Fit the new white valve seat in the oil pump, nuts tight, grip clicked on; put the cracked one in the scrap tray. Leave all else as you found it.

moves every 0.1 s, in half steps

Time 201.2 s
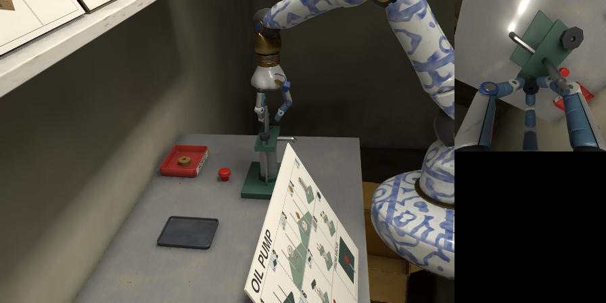C528 R520640550500600500401500512021t500482646i518510646m485509646e578550500

R500506500500534500500
R500502500500564500500t501513494i479489488m519492490
R500502500500580500500t501515493i476488486m521490488e486504483
R500502500500584500500t501517491i474487483m523489485
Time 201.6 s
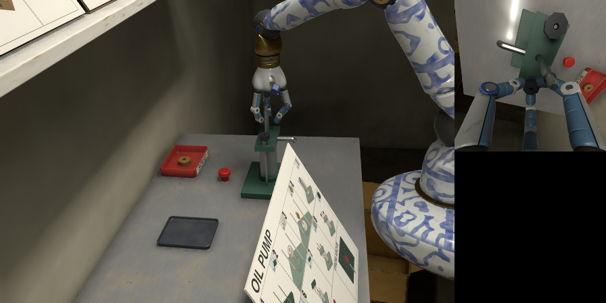C528 R520640550500600500413500548020t500482645i518509646m486509646e577550498

R498502500500584500500t501518491i473486483m524488485
R498502500498584500500
R498502500500584500500
R498502500500578500500t501514493i479490488m519492489
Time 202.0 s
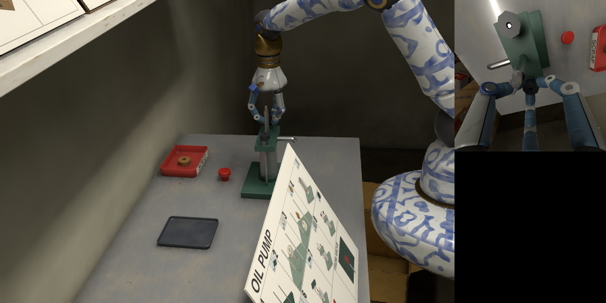C528 R520640549500600500456500590020t500482646i517509645m486508646e575551496

R498502500500550500500t500505498i492496497m507497497
R498502502500520500500t500499500i501500500m500501500
Rt500499500i501501500m499501500
Rt500499500i501501500m499501500
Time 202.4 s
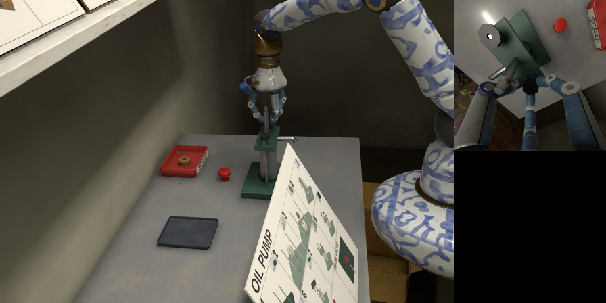C528 R520640550500600500477500597024t500480646i519509646m484509646e574551495

Rt500498500i502502500m499501500
Rt500496500i504503500m495503500
Rt500495500m493504500
Rt500495500
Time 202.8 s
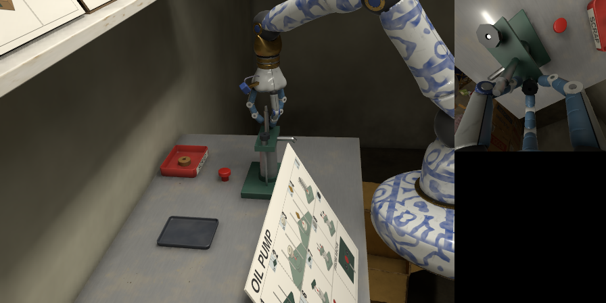C528 R520641550500600500477500597032t500476646i522512646m480511646e574551495

Rt500497501i501501501m497502501
R500498500500498500500t500497501i503502501m497502501
R498494498500484500500t500496500i504503500m496502500
R498490498500468500500i503502500
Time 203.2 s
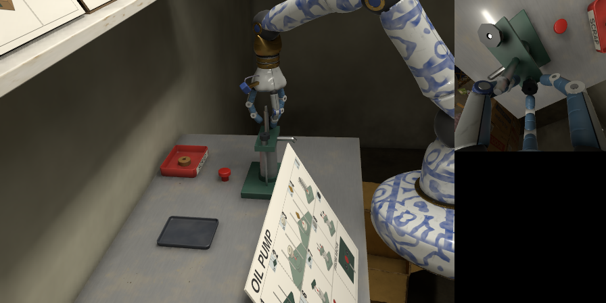C528 R520640550500600500473500596041t500472647i525514646m476514647e574551495

R500492498500448500500
R500498500500434500500t500499500
R500500500500426500500
R500500500500424500500
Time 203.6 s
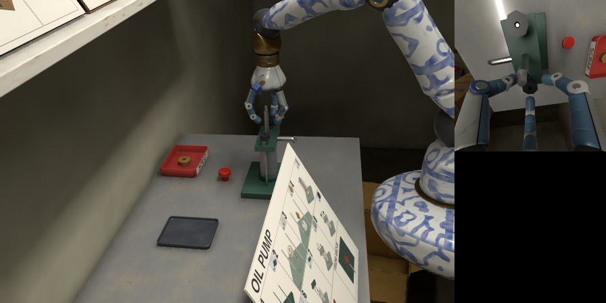C528 R519640549500600500434500575045t500469646i526515646m473515646e576550497

R500500500500424500500
R500500500500430500500
R500498502500456500500
hold
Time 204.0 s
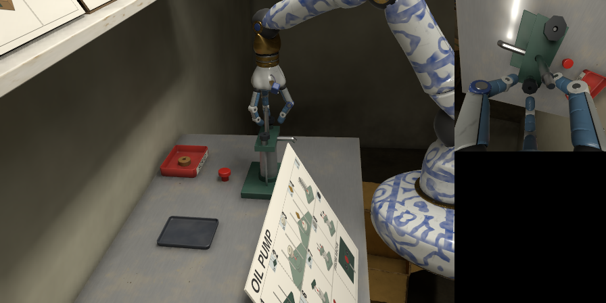C528 R519640549500600500407500537045t500469646i526515646m473515646e577550499

hold
R500500498
R498500500
R486500505
R475500508
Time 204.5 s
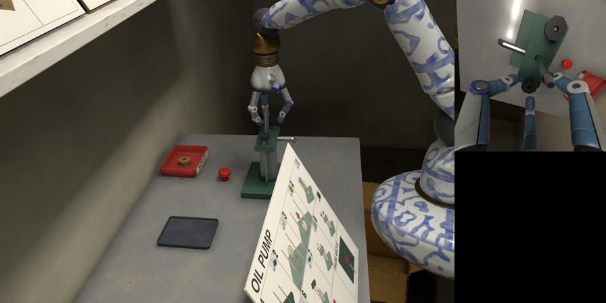C528 R518639550500600500407500536045t500469646i526515646m473515646e576550500

R472500499
R472500485
R468500485e481510490
R463502493t500506499
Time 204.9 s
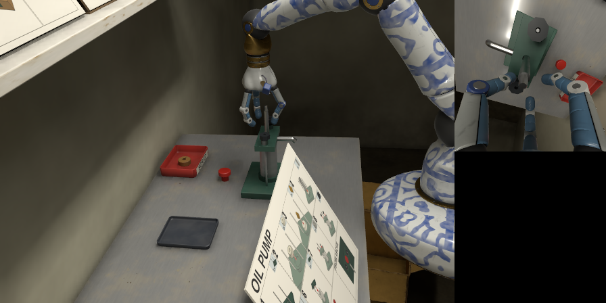C528 R513639548501600500407501537048t500464648i526515646m473515646e572553499

R465500511
R470500523t500507498
R483500532t500506498
R495500537t500503499
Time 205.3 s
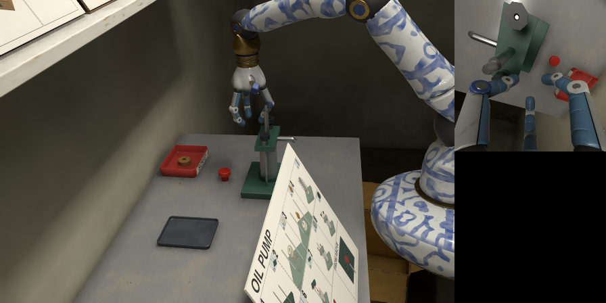C528 R507639552501600500407501537044t500471646i526515646m473515646e567557502

R509500531t500499500
R521500526t500497501
R530498515
R535498505
